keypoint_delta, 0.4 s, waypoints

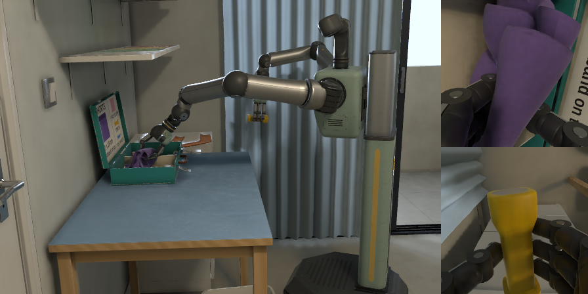R 189 455 2492, -11 99 8, 4 9 -100, 23, tips 0 -19 143, 23 22 146, 0 22 146, -23 23 147. L -331 483 1861, -68 73 -5, -73 -68 -4, 4, tips 0 8 144, 23 -4 147, 0 -13 149, -23 -21 145. Base. Camera 1352, -1 24 97, 100 3 0

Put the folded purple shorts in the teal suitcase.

R500500501501501483499498512t500515494i500491497m500491497r500491497 L513516496513515509509507508t500486493i500507497m500516494r500501500 B500500500
